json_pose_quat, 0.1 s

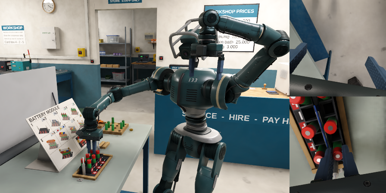R 567 -236 63, 0 -2 -100, 56 -83 2, 17. L 329 255 494, 0 0 -100, 0 100 0, 110. Base. Camera 1078 711 610, -67 -71 -23, -73 68 1
{"right": {"position": [0.567, -0.236, 0.063], "rotation": [0.009, 0.956, 0.293, -0.001], "gripper": 0.017}, "left": {"position": [0.329, 0.255, 0.494], "rotation": [0.000, 0.000, 1.000, 0.000], "gripper": 0.110}, "base": [0.000, 0.000, 0.000]}

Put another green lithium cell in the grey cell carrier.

{"right": {"position": [0.567, -0.237, 0.062], "rotation": [0.010, 0.956, 0.293, -0.002], "gripper": 0.027}, "left": {"position": [0.330, 0.255, 0.494]}}
